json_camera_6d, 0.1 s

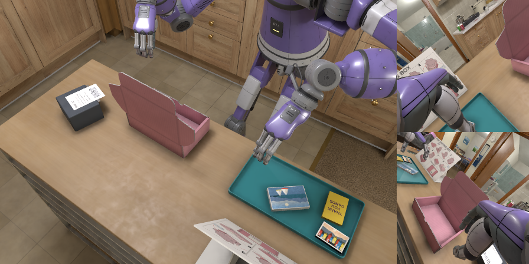R -155 -270 1040, -1 70 72, -11 71 -69, 36, tips 15 21 124, 21 73 125, 4 72 125, -13 73 121. L 194 33 855, -6 64 77, 73 -50 47, 92, tips 15 7 125, 21 -100 125, 4 -100 126, -13 -101 122. Base. Camera 864, 0 -62 -79
{"right": {"position": [-0.155, -0.270, 1.040], "rotation": [0.994, 0.087, -0.064, -0.107, 0.713, -0.693], "gripper": 0.036, "thumb": [0.015, 0.021, 0.124], "index": [0.021, 0.073, 0.125], "middle": [0.004, 0.072, 0.125], "ring": [-0.013, 0.073, 0.121]}, "left": {"position": [0.194, 0.033, 0.855], "rotation": [-0.684, -0.586, 0.433, 0.727, -0.499, 0.472], "gripper": 0.092, "thumb": [0.015, 0.007, 0.125], "index": [0.021, -0.100, 0.125], "middle": [0.004, -0.100, 0.126], "ring": [-0.013, -0.101, 0.122]}, "base": [0.000, 0.000, 0.000]}

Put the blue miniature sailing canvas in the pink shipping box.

{"right": {"position": [-0.155, -0.270, 1.040], "rotation": [0.994, 0.087, -0.064, -0.107, 0.713, -0.693], "gripper": 0.036, "thumb": [0.015, 0.021, 0.124], "index": [0.021, 0.073, 0.125], "middle": [0.003, 0.073, 0.125], "ring": [-0.013, 0.072, 0.121]}, "left": {"position": [0.206, 0.053, 0.855], "rotation": [-0.801, -0.483, 0.355, 0.597, -0.599, 0.533], "gripper": 0.092, "thumb": [0.015, 0.007, 0.124], "index": [0.021, -0.100, 0.125], "middle": [0.004, -0.101, 0.126], "ring": [-0.013, -0.101, 0.122]}, "base": [0.000, 0.000, 0.000]}
